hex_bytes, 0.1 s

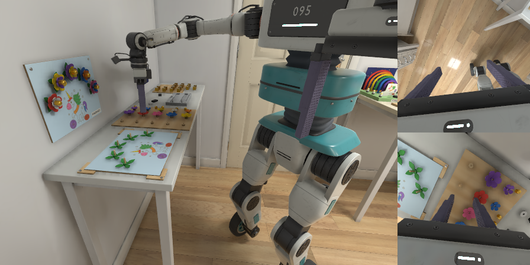R -236 284 798, -2 100 -2, -28 1 96, 53. L 212 135 227, 0 100 0, -54 0 84, 128. Base. Camera 352, 1 45 89, 100 -2 0

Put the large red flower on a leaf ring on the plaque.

8168DF83A8037F987595A800800800800800800000800800800
